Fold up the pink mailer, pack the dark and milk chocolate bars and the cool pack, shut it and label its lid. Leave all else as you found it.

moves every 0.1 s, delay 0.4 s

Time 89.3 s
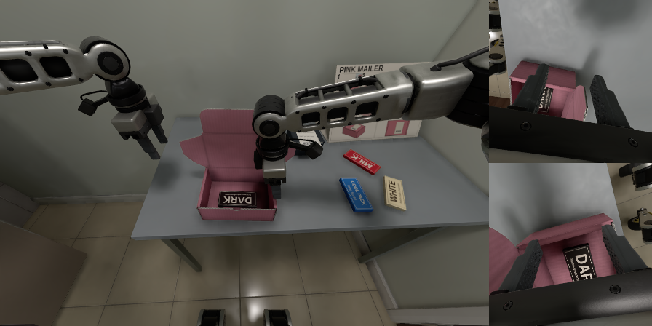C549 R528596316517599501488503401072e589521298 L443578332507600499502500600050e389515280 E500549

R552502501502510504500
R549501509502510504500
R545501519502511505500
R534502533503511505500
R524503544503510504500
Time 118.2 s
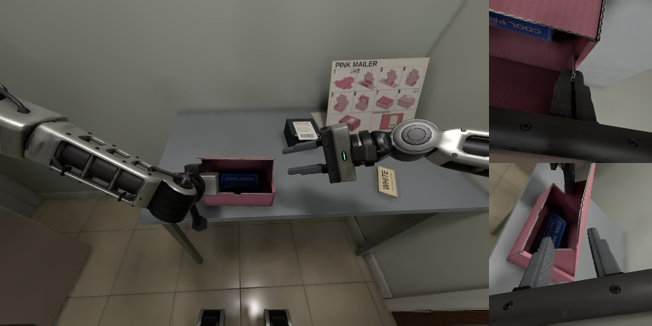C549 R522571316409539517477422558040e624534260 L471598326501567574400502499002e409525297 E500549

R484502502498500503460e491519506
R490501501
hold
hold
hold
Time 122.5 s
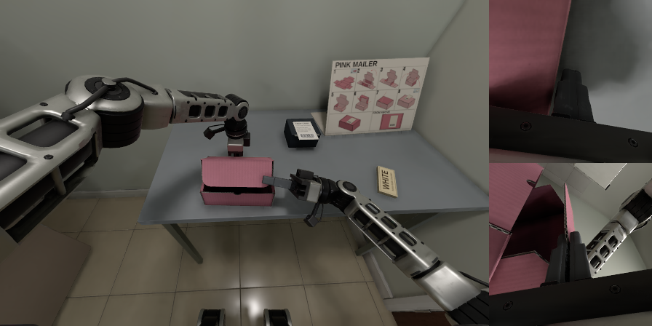C549 R512590316402487513499432427002e596588244 L493615355500600500502500600000e449533305 E500549

R504490496471500500500e523479504
R510493496478500500500e521479502 L500500500
R521495495488500500500
R529496493496500498500e515487485
R521485492503501488500e523474490
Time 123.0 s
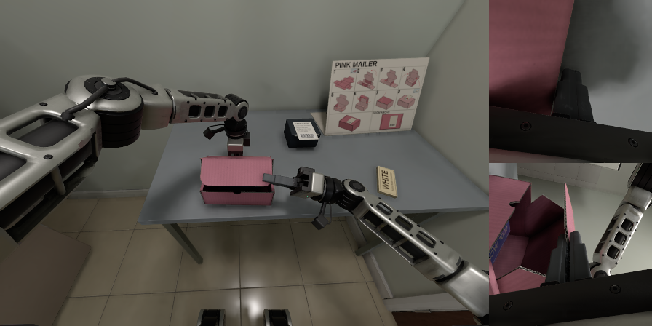C549 R512585314402495519499405469015e606579244 L493615355500600500502500600000e449533306 E500549

R506473492507503478484
R492477495507503477500
R483491497505503481500
R479498500504503484500
R479499500504502484500
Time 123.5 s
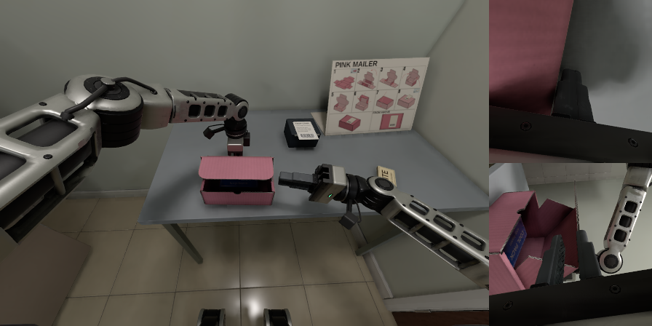C549 R521579311403509521487403481016e619564242 L493615355500600500502500600000e448533305 E500549

R479500500504502484500e492495530
R479502501505503485500e486505529
R479502502505503485500
R475506501505503481500
R469510502506504475500
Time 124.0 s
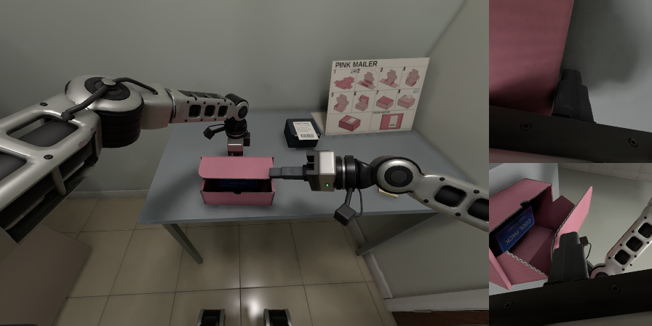C549 R512575309412539527454415473000e620554257 L493615355500600500502500600000e449533305 E500549

R474517504506504479500
R489528505504503490500
R500533507
R502530511
R501524515
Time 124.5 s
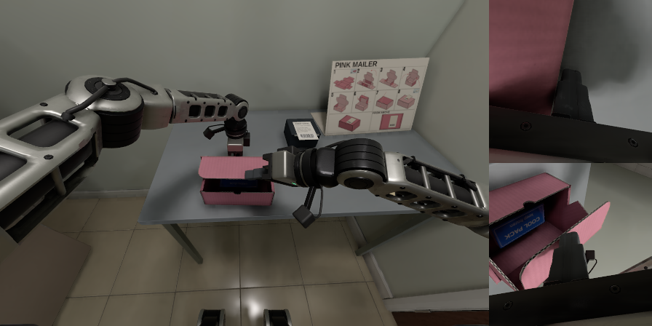C549 R498578310432564537426440469000e601564277 L493615355500600499502501600000e449533305 E500549

R501518517
R501513515
R501510512
R501509507 L500505500
R501508502 L500513500
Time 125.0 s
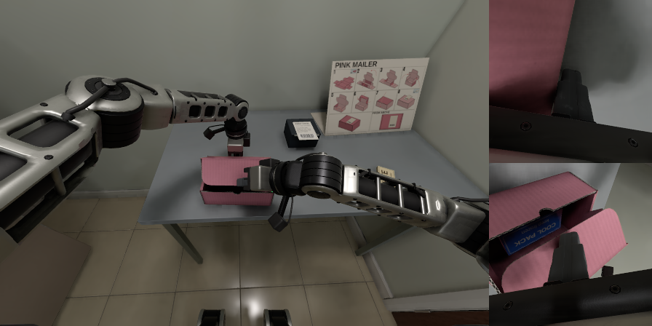C549 R496592315436566540423444469000e600569274 L493616355500600500502500600000e449533306 E500549

R501507498 L500517500
R500506497 L500517499
R500503497 L500518499
R500501496 L500517500
R500490494e503496502 L500515500
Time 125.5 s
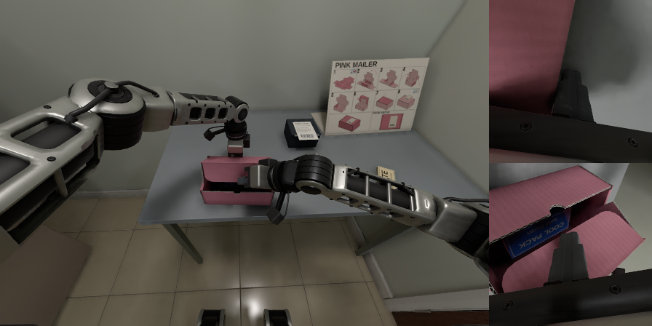C549 R497597319436566539423444469000e599570274 L493618356500600500502500600000e450536305 E500549

R499474493
R500473504 L500510500
R500488520
R500510523
R500529514
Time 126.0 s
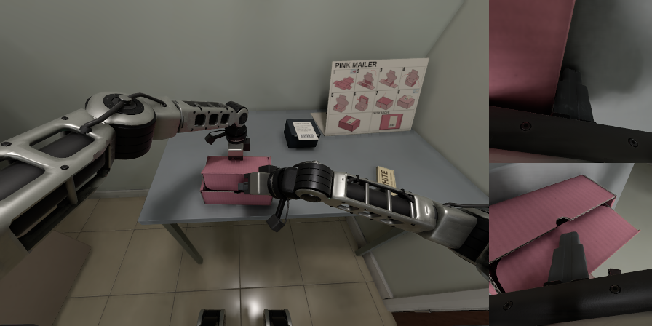C549 R497596316437567539423444469000e600569274 L493622356500600498502502600000e452539305 E500549

R502535509 L501494498
R502527509 L503477499
R499516500 L501458508e493471503
L500451509e496469503
L499462507
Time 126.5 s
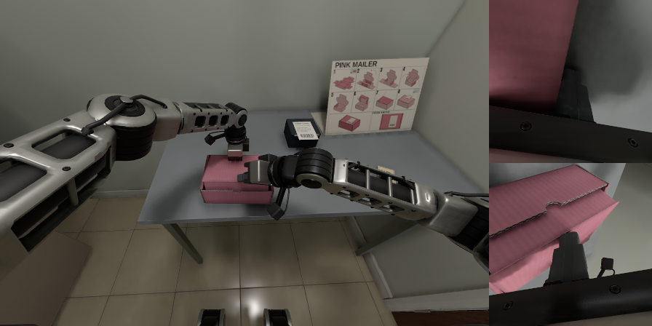C549 R497598321436567539423444469000e599569274 L492623356500600499502501600000e451539305 E500549

L500483503
hold
hold
hold
hold
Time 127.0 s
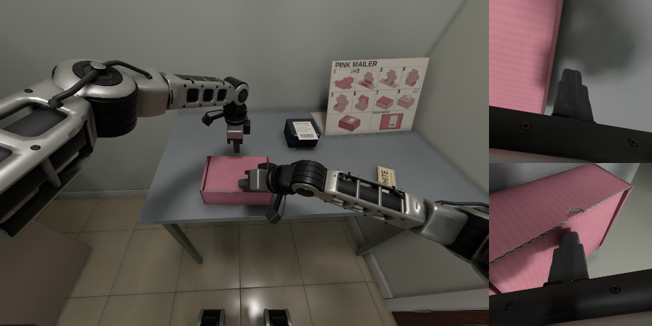C549 R497603323436566540423444469000e598571273 L493603359500600500502500600000e449527306 E500549

hold
L500501501
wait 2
R500501499 L499499500500498500534
R500492499 L499496500500491500500
R502481499499501501526 L500492501500484500500
R514473499498507507500 L501489500500480500500
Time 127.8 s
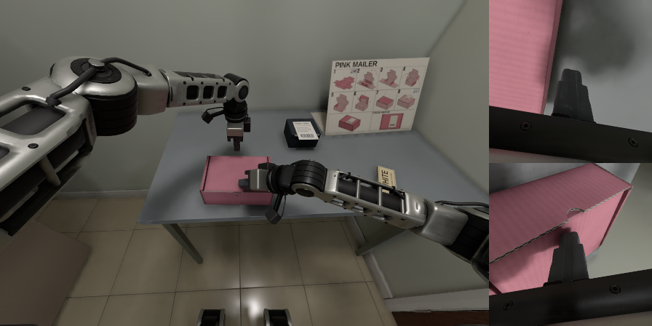C549 R497603323436566540423444469000e598571273 L493603359500600500502500600000e449527306 E500549

R529475498497514514500 L501489500500479500500
R541483498497517517500e536490459 L500490499500479500500
R547491498497518518500e538485453 L500490499500479500500
R549494498497518518500 L501490499500479500500
R549495498497518518500 L502491497500480500500e500491500
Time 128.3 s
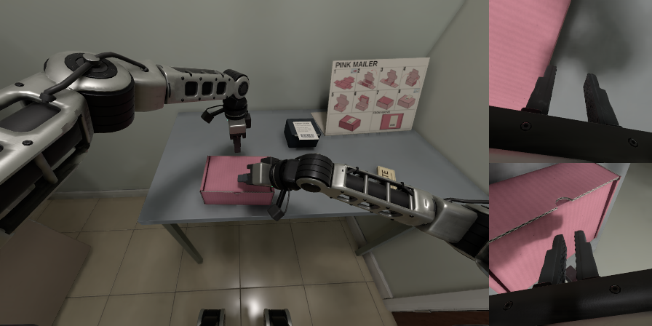C549 R503594322434561545426436479026e605568268 L493599359500600500474500596034e449525306 E500549

R546496499498516516500 L502492497500481500500e500489499
R542496498498514514500 L502493497500482500500
R539497498498514513500 L503494496500484500500
R536497499498514513500 L503495495500485500500
R536497499497513513500 L504495495500485500500
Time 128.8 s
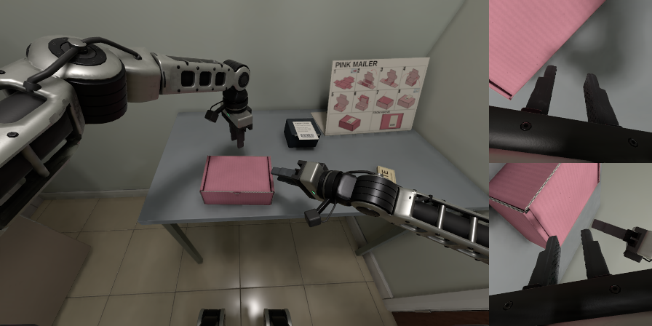C549 R527590321435544562446416502026e622559243 L494595358500600500442500582034e448520306 E500549

R540497499497514514500 L504495495500484500500
R545497499497516515500 L504495494500482500500
R538500511499513512500 L505495493500481500500
R523506531501505507500 L505496493500480500500e502492499
R512510546503500503500 L505497494500480500500e502490498
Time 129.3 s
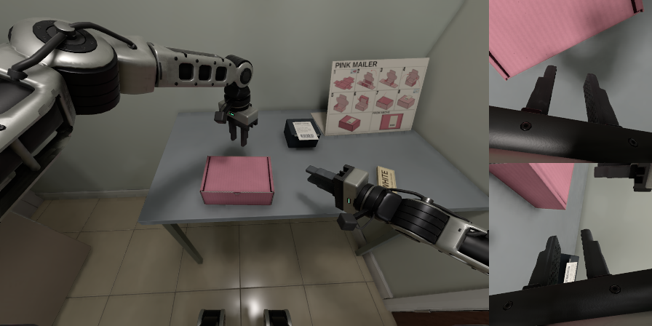C549 R547588321443532576471406517026e624555223 L495592356500600500420500561034e447517305 E500549

R509511548503499502500 L505496494500481500500
R508510546503499502500 L505495493500481500500
R509511546503499501500 L505495493500481499500
R509512548502499501500 L504497494500483499500
R508512549502498501500e488507544 L502498496499490500500
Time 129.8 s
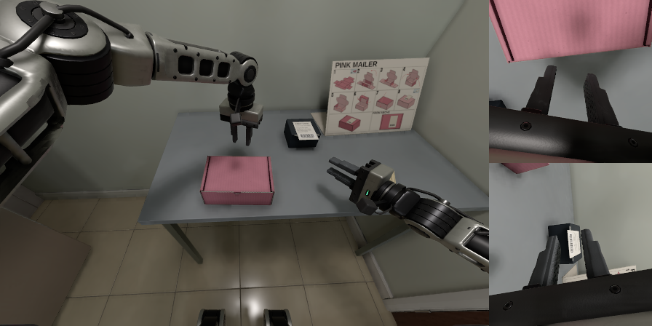C549 R561590334448522583488402519026e623559230 L498589352500600500404500528034e448513304 E500549

R508514547503498501500e483510542 L501499499
R506526538502499501500e478516536 L501500501500500500500
R504530527501500501500
R501521513
R501507503500500500500
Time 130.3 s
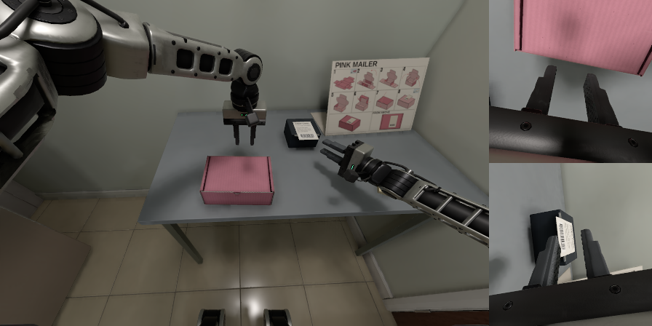C549 R566597362445515582491401513026e617562254 L500587349500600500400500501034e448511304 E500549

hold
hold
R495501509
R489501517
R485501520
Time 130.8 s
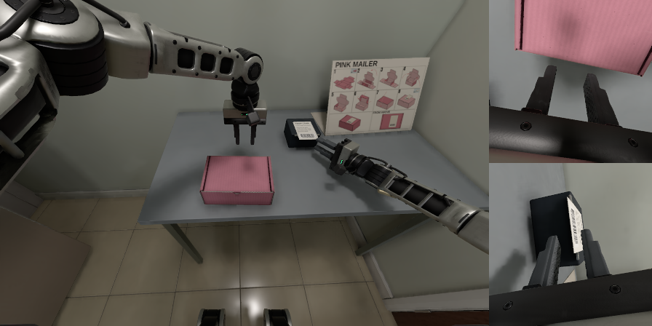C549 R567605370444514582492401511026e611567261 L500587349500600500400500502034e448511304 E500549

R487501519
R493501512
R498500504
hold
R500500499500500500474
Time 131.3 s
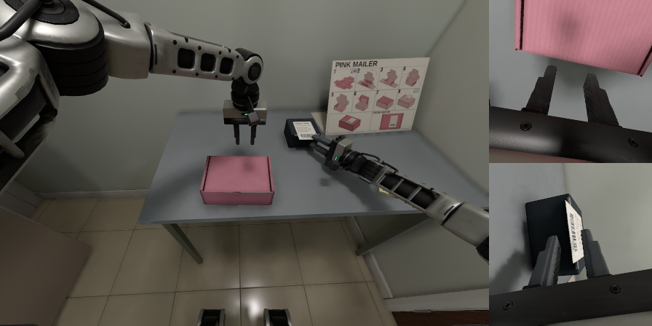C549 R563606376444514582492401511026e605568268 L500587349500600500400500502034e448511304 E500549

R500500500
hold
hold
R500501500
R500496499
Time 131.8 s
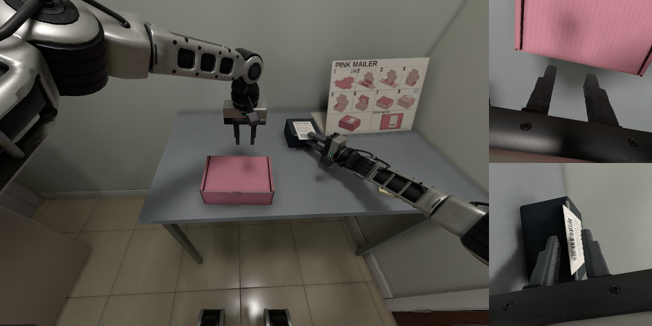C549 R561606378444514582492401511006e605568269 L500587349500600500400500502034e448511304 E500549

R500489498
R500478496
R500471495
R500480497
hold
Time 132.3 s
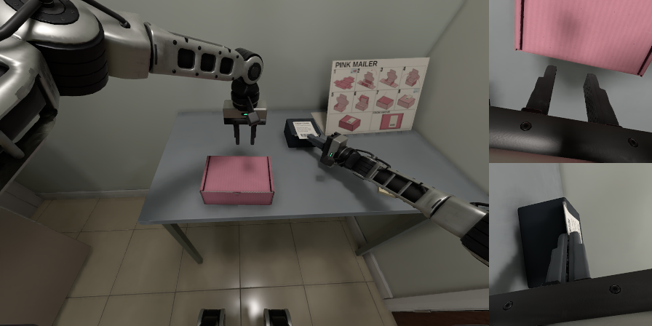C549 R561604378444513582494401511000e606567268 L500587349500600500400500502034e448511304 E500549

hold
hold
hold
R493488489
R486479477500501500500
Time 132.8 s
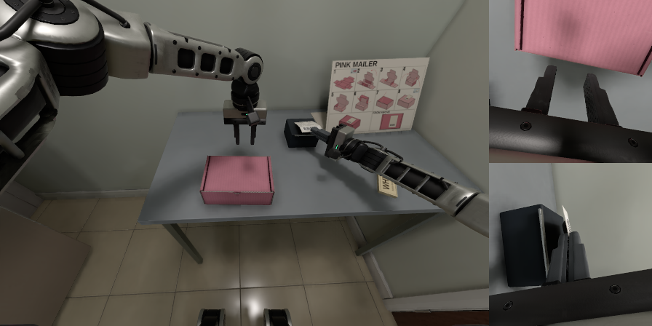C549 R561595377444514582492401512000e610563267 L500587349500600500400500502034e448511304 E500549

R480484467
R475494461
R474499459
R474499459500501500500
R473498459
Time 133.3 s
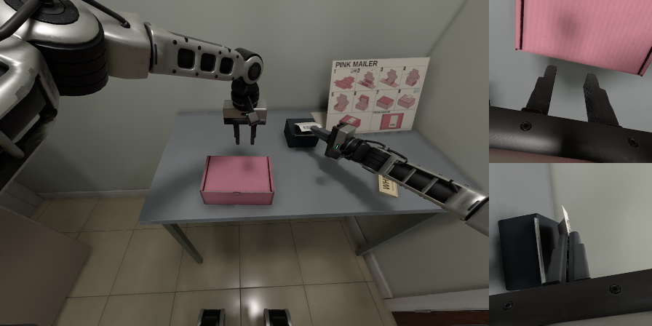C549 R557590370445514582492401512000e615562259 L500587349500600500400500502034e448511304 E500549

R474498459
R474499459
R474499459501501500500e486518465
R473498459
R472498461500501501500
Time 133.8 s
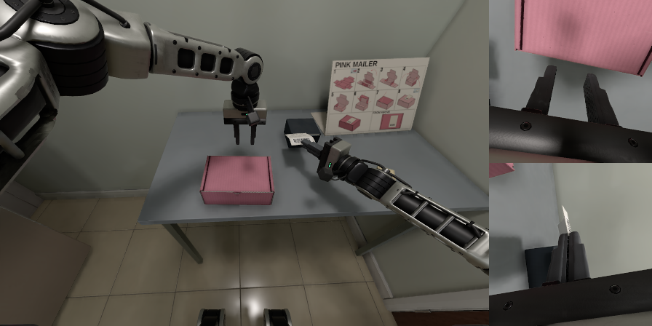C549 R543589348446514583492401512000e613573241 L500587349500600500400500502034e448511304 E500549

R466501469
R459502479
R454504491500500500500
R452505501500501500500
R451505506e454524513
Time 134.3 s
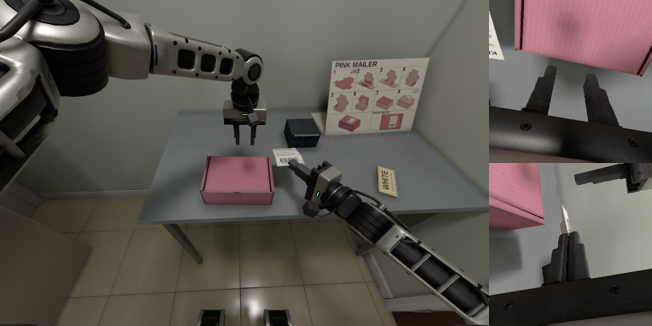C549 R529588326447514584493401512000e602584224 L500588349500600500400500502034e448511304 E500549

R454504506
R472503503
R491501501
hold
L500500500
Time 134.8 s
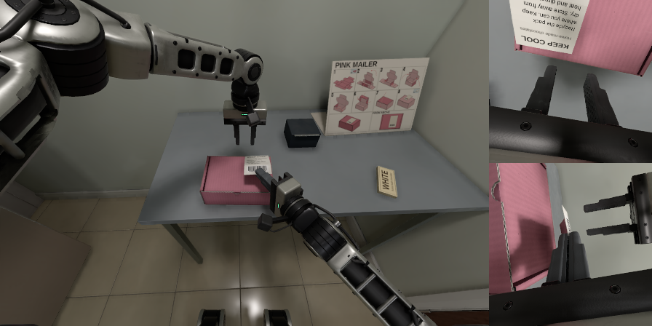C549 R504590324448514585493401512000e578597226 L500587349500600500400500502034e448511304 E500549

R500502500 L499502499
R500511500 L499509496
R500520501 L499517493
R500521499 L499522491e499505501
R500518497 L499522492500499500500e501505501
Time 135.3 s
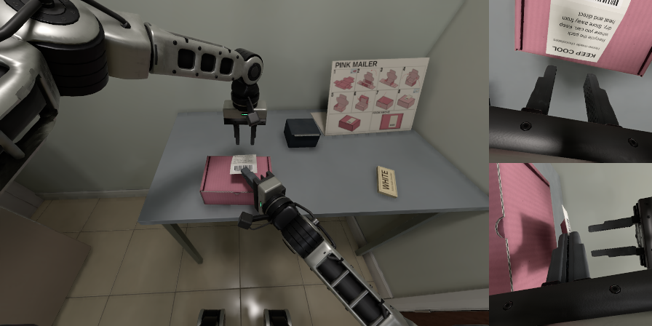C549 R499591325448514584493401512000e576597227 L500588349500600500400500502034e448511304 E500549

R501514497 L499521494
R500510497 L499519496
R500505498 L500518498
L500515500
R500500500 L501512501
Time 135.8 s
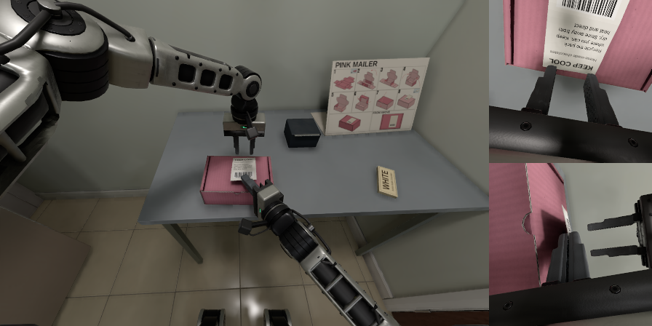C549 R499600324448514584493401512000e574598222 L499597346500600500400500501034e447514305 E500549

R500500500500500500510 L500510500
hold
L500508500
hold
hold
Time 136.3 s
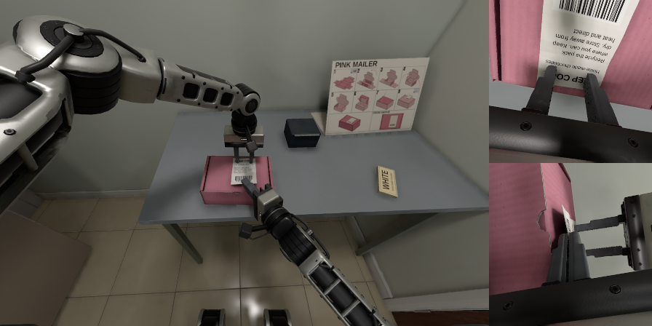C549 R499602324448514584493401512000e573598221 L499604345500600500400500501033e448518306 E500549

Re505499504
Re510498508
Re511498510
Re511498509
R503502494
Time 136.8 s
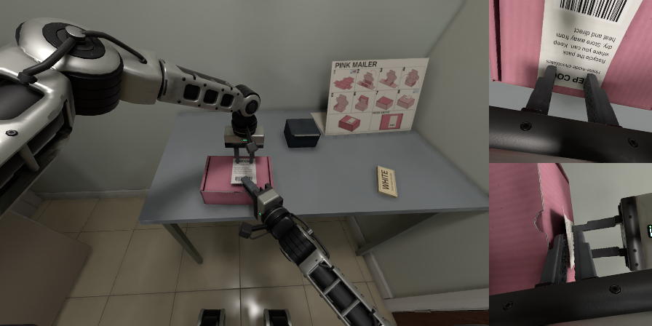C549 R499601324448513584493401511010e574598222 L500605346500600501400500501034e448518306 E500549

R505501486e508496489
R507501475e509494477
R507500468e510491470
R504499477e512492484
R501499492e515495506
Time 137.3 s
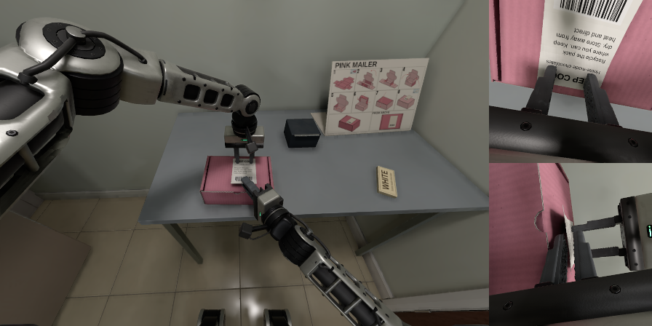C549 R500601322448513584493401511010e579596223 L500605345500600501400500501034e448518306 E500549

Re517497518
Re517496522
R499502501500500500490e516496522
R495515501e501501509
R490529501e480508489
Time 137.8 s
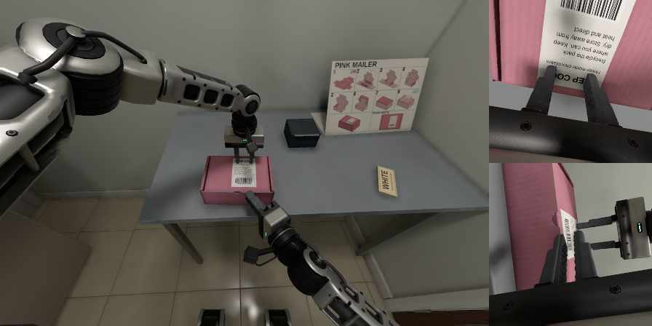C549 R502601311448514584493401512010e586593219 L500604345500600501400500501034e448518306 E500549

R489526505e472509485
R492515510e478507493 L500507499
R496506510e488504500 L499507492
Re496502501 L499508483e490501500
L499508475e488500500
